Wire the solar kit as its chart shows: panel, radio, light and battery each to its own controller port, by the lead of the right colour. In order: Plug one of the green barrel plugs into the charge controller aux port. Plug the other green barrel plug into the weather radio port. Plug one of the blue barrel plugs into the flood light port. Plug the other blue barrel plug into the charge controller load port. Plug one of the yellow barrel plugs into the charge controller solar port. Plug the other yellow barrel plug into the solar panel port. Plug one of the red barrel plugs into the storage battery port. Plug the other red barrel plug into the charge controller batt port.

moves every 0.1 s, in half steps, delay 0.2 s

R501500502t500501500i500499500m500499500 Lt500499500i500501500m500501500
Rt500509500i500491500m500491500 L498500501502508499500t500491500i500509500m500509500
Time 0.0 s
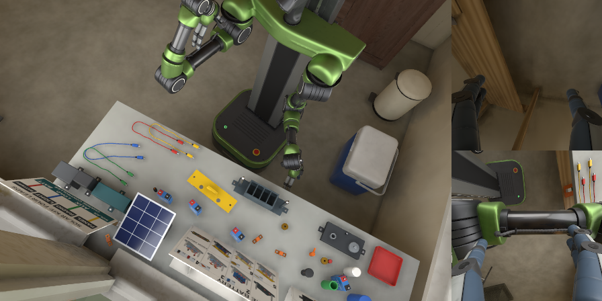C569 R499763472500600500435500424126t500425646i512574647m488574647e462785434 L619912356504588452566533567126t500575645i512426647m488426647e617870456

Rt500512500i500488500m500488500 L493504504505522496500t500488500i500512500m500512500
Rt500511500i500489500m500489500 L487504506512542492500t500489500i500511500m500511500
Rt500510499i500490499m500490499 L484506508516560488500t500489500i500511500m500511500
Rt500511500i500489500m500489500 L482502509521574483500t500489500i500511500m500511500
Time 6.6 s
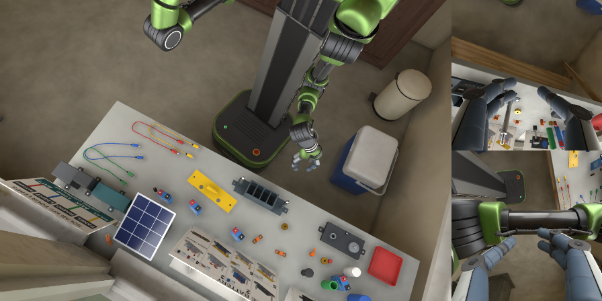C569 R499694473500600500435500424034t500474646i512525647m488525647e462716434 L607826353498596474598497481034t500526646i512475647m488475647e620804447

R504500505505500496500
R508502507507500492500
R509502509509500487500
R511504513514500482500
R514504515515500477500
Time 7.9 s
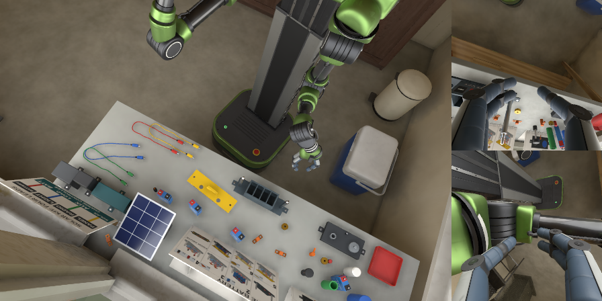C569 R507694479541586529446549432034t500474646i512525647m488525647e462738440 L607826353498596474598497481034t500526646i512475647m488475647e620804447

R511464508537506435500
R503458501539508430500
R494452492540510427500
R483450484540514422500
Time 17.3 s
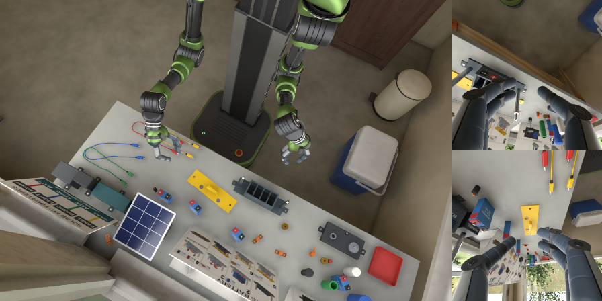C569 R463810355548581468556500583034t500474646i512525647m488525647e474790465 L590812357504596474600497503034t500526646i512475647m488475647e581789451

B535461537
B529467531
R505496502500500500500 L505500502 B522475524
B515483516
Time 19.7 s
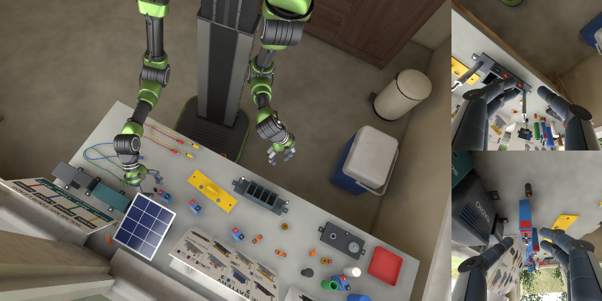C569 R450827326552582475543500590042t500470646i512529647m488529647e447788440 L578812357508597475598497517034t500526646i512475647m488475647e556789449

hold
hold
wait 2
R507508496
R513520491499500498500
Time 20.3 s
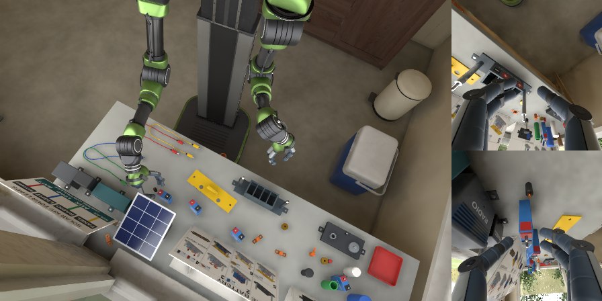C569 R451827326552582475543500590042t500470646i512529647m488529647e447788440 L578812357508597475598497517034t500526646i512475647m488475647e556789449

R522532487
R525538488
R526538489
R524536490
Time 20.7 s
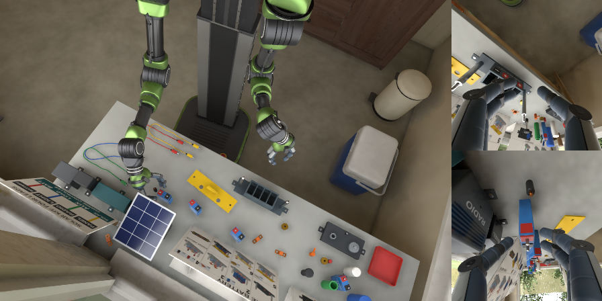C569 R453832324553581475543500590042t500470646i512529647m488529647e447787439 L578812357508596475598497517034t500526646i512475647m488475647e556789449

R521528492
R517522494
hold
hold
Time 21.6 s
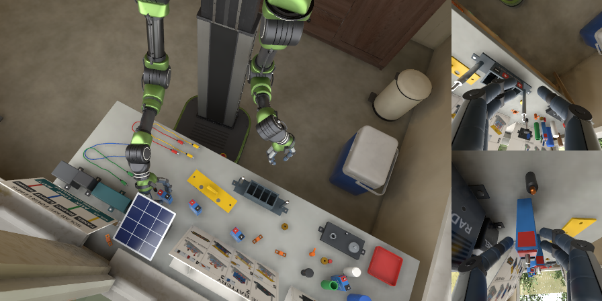C569 R458838322553581475543500590039t500471646i512527647m488527647e448787437 L578812357508596475598497517034t500526646i512475647m488475647e556789449

Rt500505500i500495500m500495500
Rt500505500i500495500m500495500
Rt500505500i500495500m500495500
Rt500501500i500499500m500495500
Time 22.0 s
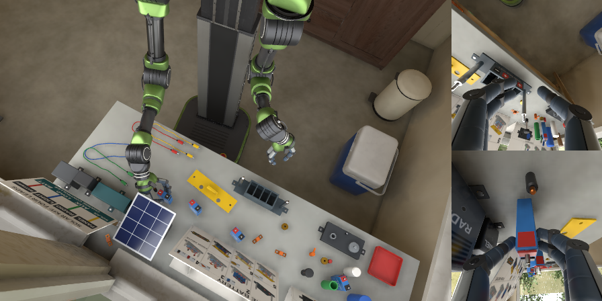C569 R458838322553581475543500590027t500478646i512521647m488521647e448787437 L578812357508597475598497517034t500526646i512475647m488475647e556789449

Rt500503499i500497499m500497499
Rt500508497i500493498m500494498
Rt500513495i500490497m500491497
Rt500514495i500490496m500490496
Ri500489496
R499494503
R499492503
hold
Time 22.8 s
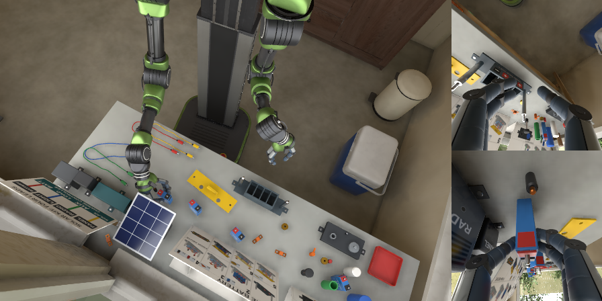C569 R458838322553581475543500590022t500480645i512519646m488519646e448787437 L578812357508597475598497517034t500526646i512475647m488475647e556789449

R500492500
hold
hold
R501488502
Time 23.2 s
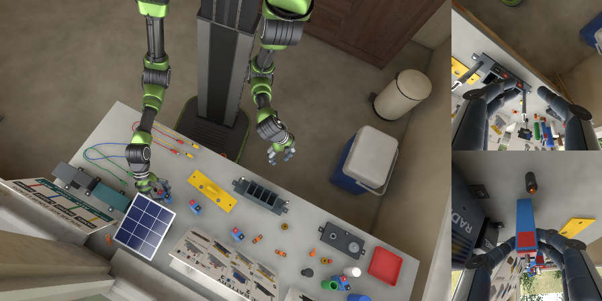C569 R458837322553581475543500590022t500480645i512519646m488519646e448787437 L578812357508597475598497517034t500526646i512475647m488475647e556789449

R506482504500502500500
R518480505500506500500
R532484507500508500500
R541490507500510500500
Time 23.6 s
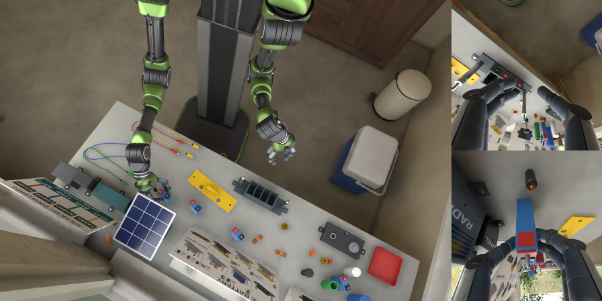C569 R458836322552581474544500590022t500480645i512519646m488519646e448787438 L578812357508597475598497517034t500526646i512475647m488475647e556789449

R544498507500512500500
R538506508500512500500
R529512506
R518514505
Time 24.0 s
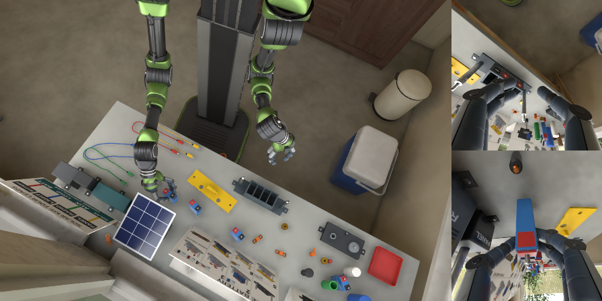C569 R465835323551581471550500587022t500480645i512519646m488519646e451788440 L578812357508597475598497517034t500526646i512475647m488475647e556789449

R508514503500502500500
hold
hold
hold
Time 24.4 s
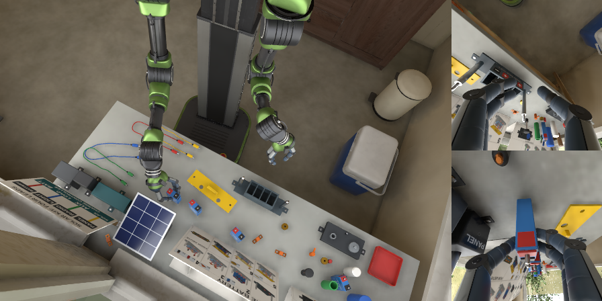C569 R467838323550581470551500586022t500480645i512519646m488519646e451788441 L578812357508597475598497517034t500526646i512475647m488475647e556789449

hold
R499500503t500507498i500495499m500495499
Rt500499500i500499500m500499500
Rt500498500i500501500m500501500
Rt500497500i500503500m500503500
Rt500497500i500504500m500504500
Rt500493500i500508500m500508500
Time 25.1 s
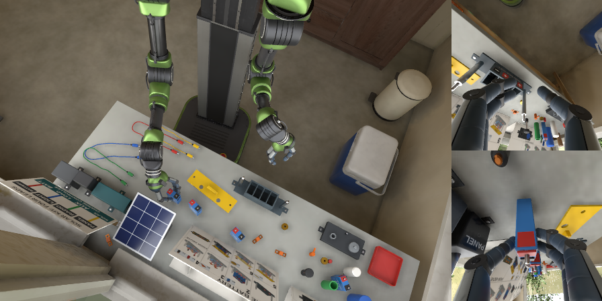C569 R467838323550581470552500586026t500477645i512521647m488520647e451788441 L578812357508596475598497517034t500526646i512475647m488475647e556789449

R501498502t500493500m500508500
hold
hold
hold
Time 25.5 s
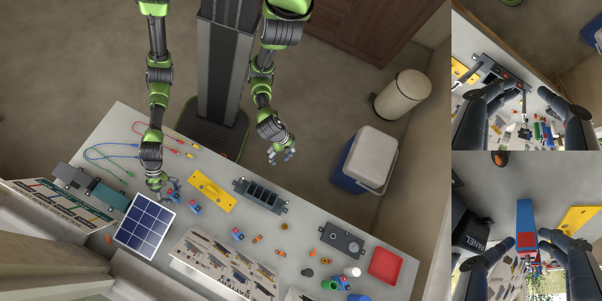C569 R467838323550581470552500586041t500470645i512528647m488528647e451788441 L578812357508597475598497517034t500526646i512475647m488475647e556789449

R494490505
R483474511
R470454517
R461438521
R463440520
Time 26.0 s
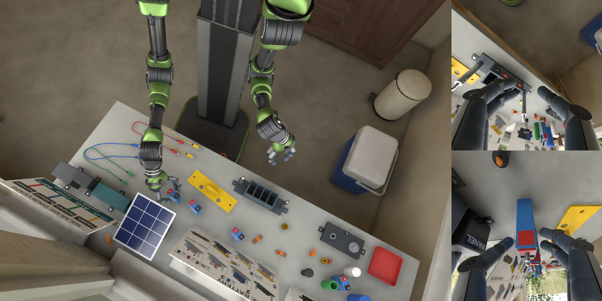C569 R466836324550581470551500586042t500470645i512529647m488530647e451788442 L578812357508597475598497517034t500526646i512475647m488475647e556789449

R476460514
R488480508
R497494504500500500500
hold
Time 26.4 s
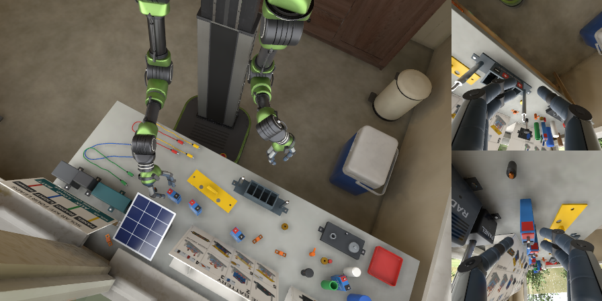C569 R461828326550581470552500586043t500470645i512529647m488530647e450789444 L578812357508596475598497517034t500526646i512475647m488475647e556789449

hold
hold
R485488510506500513500t500504500i500495500m500495500
R466482517516502528500t500505500i500494500
R444502523527504547500m500495500
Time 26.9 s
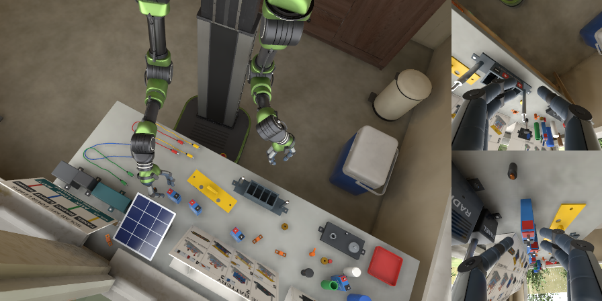C569 R460827327549582471552500586041t500470645i512528647m488529647e450789444 L578812357508596475598497517034t500526646i512475647m488475647e556789449

R432536525537504558500t500503499i500497499m500497499
R437562522539504561500t500508498i500494498m500493498
R451572518536504556500t500501500i500500499m500499500
R471566510527504542500t500499501i500501501
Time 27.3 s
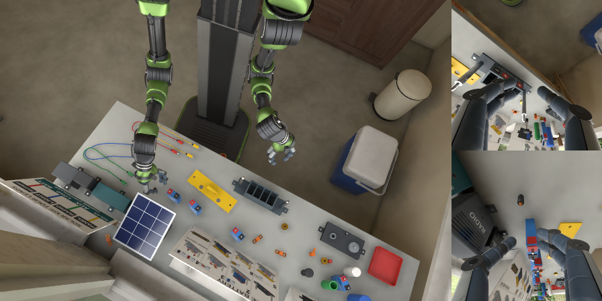C569 R450831330523596486553500585029t500476645i512522646m488523646e451788439 L578812357508596475598497517034t500526646i512475647m488475647e556789449

R487554504518502527500
R495534503508502516500
R499516503504500507500
hold
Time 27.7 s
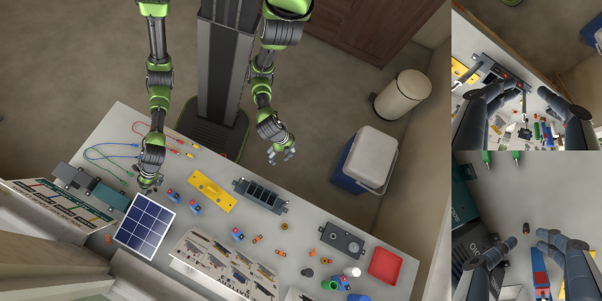C569 R446840332505600498555499584030t500476645i512523647m488523647e452786435 L578812357508597475598497517034t500526646i512475647m488475647e556789449

hold
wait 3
R498512501
R497526499
R497538499
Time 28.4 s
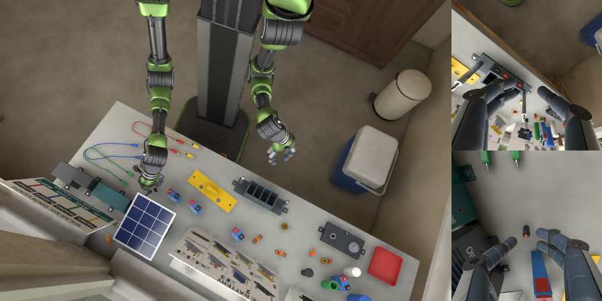C569 R446842332503600498555500584031t500476645i512523647m488523647e452786434 L578812357508597475598497517034t500526646i512475647m488475647e556789449

R499540498
R500536500
R501526502
R501516502
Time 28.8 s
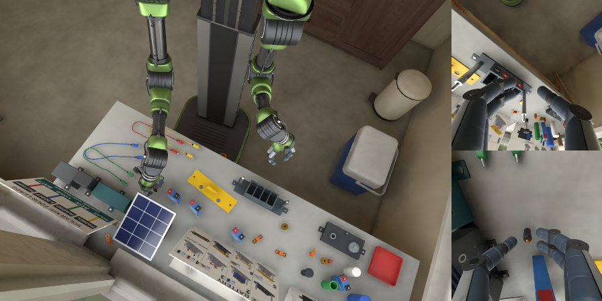C569 R445847331503600499555500584031t500476645i512523647m488523647e452786433 L578812357508597475598497517034t500526646i512475647m488475647e556789449

hold
hold
Rt500504500i500495500m500496500
Rt500505500i500494500m500495500
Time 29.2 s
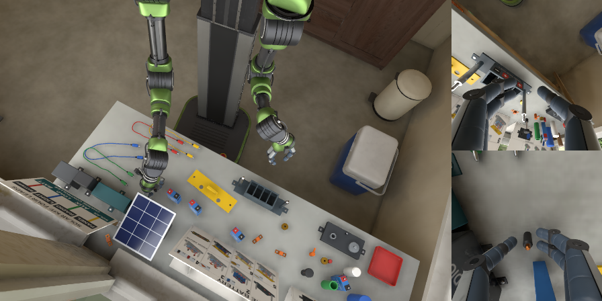C569 R445851331503600498555500584031t500476645i512523647m488523647e452786433 L578812357508596475598497517034t500526646i512475647m488475647e556789449

Rt500505500i500494500m500495500
Rt500505500i500494499m500495500
Rt500505500i500494500m500495500
Rt500505500i500494500m500495500
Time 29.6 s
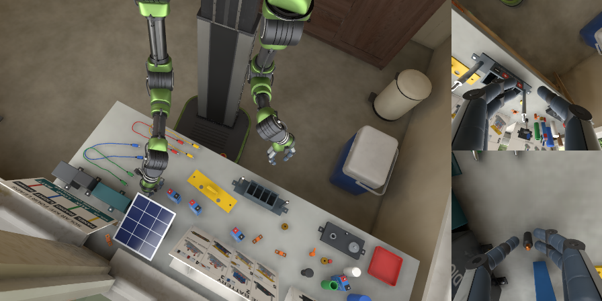C569 R445851331503600498555500584021t500480645i512518647m488519647e452786433 L578812357508597475598497517034t500526646i512475647m488475647e556789449

Rt500505500i500495500m500495500
Rt500505500i500494500m500495500
Rt500505500i500494500m500495500
Rt500500499i500497500m500494500
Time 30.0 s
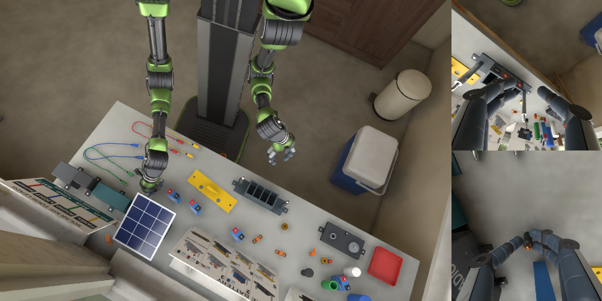C569 R445851331503600498555500584009t500486646i512511647m488513647e452786433 L578812357508597475598497517034t500526646i512475647m488475647e556789449

Rt500503498i500498498m500497498
Rt500507497i500496497m500496497
Ri500497498m500498498
R501494502t500505498i500498499
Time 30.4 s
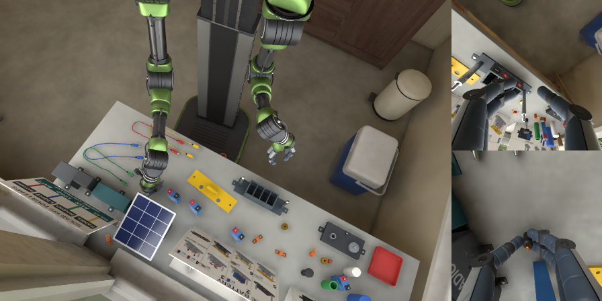C569 R445851331503600498555500584006t500486645i512509647m488510647e452786433 L578812357508597475598497517034t500526646i512475647m488475647e556789449

R501490502t500503499m500496499
Ri500497499
hold
hold
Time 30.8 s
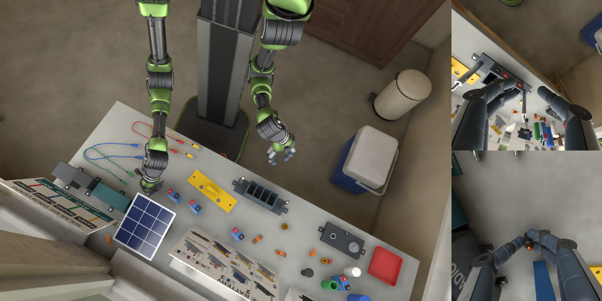C569 R446850331503600498555500584005t500488645i512509646m488512647e452786433 L578812357508597475598497517034t500526646i512475647m488475647e556789449

hold
R501490502
R506482504
R519482506
